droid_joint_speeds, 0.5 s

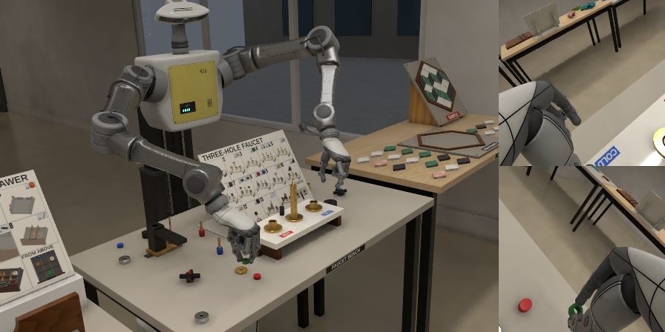R joints 59 56 -72 74 73 -35 13, 789 -360 95, 0 -1 -100, 93 38 0, 6, tips 16 34 134, 17 64 135, 7 48 70, -11 45 62. L joints 99 45 -131 97 19 -17 131, 708 85 159, -5 -24 -97, -98 21 0, 38, tips 13 -14 127, 16 -88 128, 7 -47 80, -11 -43 71. Torso joints 806. Base. Camera 1692 -1122 717, -72 63 -30, 67 74 -6

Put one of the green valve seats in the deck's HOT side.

[-0.11, 0.05, 0.08, 0.77, -0.87, -0.41, 1.15, 1.00, 0.000, 0.000, 0.000, 0.000, 0.000, 0.000, 0.000, 0.000, 0.000, 0.000, 0.002, -0.002, 0.00, 0.00, 0.00, 0.00, 0.00, 0.00, 0.00, 0.64, 0.000, 0.000, 0.000, 0.000, 0.000, 0.000, 0.000, 0.000, 0.000, 0.000, 0.000, 0.000, 0.000, 0.000, 0.000, 0.000]
